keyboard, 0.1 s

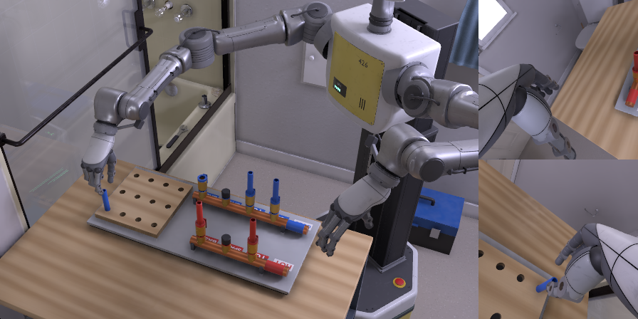R -375 1091 1187, 1 100 0, -40 0 -92, 20, tips 14 25 134, 17 76 136, 7 47 80, -11 43 71. L 227 927 855, 0 100 0, 86 0 52, 104, tips 9 10 133, 25 -112 135, 6 -113 135, -11 -113 131. Base. Camera 1230, 0 64 76, 100 0 0

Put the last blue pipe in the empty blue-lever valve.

R> a3 f2 w1 x1
